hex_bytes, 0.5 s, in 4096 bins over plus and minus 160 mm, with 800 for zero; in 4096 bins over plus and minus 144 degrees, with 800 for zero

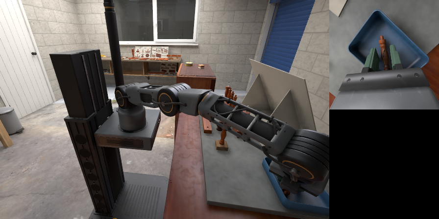R 347 354 285, 44 82 37, 65 -1 -76, 30. Base. Camera 398, 0 44 90, 100 0 0

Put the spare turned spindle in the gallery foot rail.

87A76567D7FF804803AD8800800800
